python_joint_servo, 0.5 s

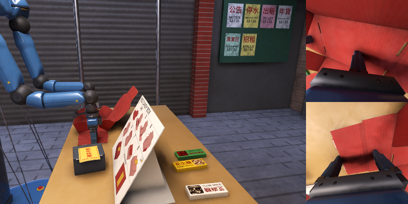R joints 4 12 80 3 -92 -5, 513 -235 15, 2 5 -100, -2 100 5, 94. L joints -15 8 82 20 -77 13, 502 22 16, 14 -38 -92, 3 93 -38, 0. Torso joints 722. Base. Camera 607 -1351 502, 19 95 -26, 98 -19 1
right.servo_j([0.071, 0.215, 1.404, 0.054, -1.607, -0.093])
right.gripper.move(0.094)
left.servo_j([-0.270, 0.148, 1.437, 0.343, -1.351, 0.230])
left.gripper.move(0.000)
torso.move(0.722)
base.move(0.000, 0.000, 0.000)

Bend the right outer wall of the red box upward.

right.servo_j([0.102, 0.203, 1.482, 0.152, -1.662, -0.116])
left.servo_j([-0.273, 0.152, 1.402, 0.340, -1.322, 0.223])
torso.move(0.720)
base.move(0.000, 0.000, -0.001)
